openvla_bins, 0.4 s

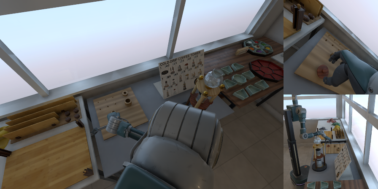R -184 195 821, 0 60 80, -38 -74 56, 56, tips 15 11 125, 24 82 125, 6 83 126, -10 41 66, -22 39 60. Base. Head -61 53. Camera 846, 0 -60 -80

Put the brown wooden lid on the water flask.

129 128 128 128 128 128 150 128 128 128 128 128 128 128 128 128 128 128 128 128 128 128 128 128 128 128 128
